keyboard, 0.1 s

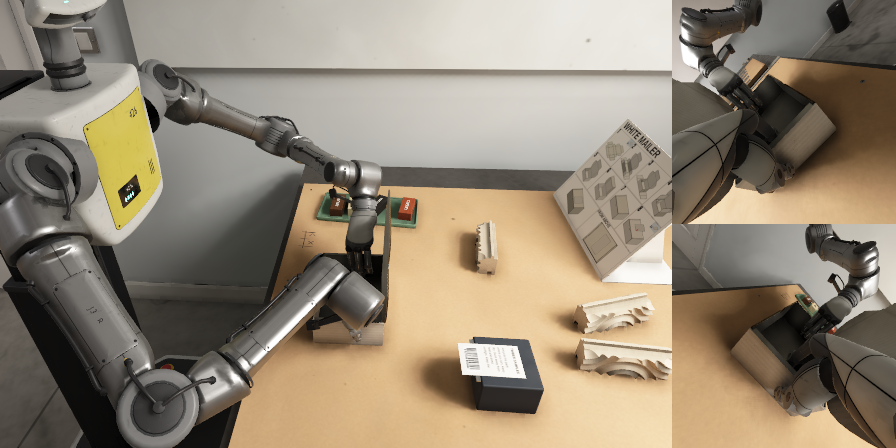R 31 768 709, 14 99 4, -7 -3 100, 4, tips 18 44 132, 26 65 135, 6 63 135, -11 61 131. L 46 778 939, 13 99 -5, 21 2 98, 3, tips 17 -42 132, 23 -62 134, 6 -61 135, -11 -59 131. Base. Camera 805, -1 56 83, 100 2 0

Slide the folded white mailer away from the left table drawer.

R> x4 thumb 0 -9 5 index 1 6 3 middle 0 4 2 L> x3 thumb -2 14 8 index 1 -8 4 middle 0 -4 2 ring 0 -3 2
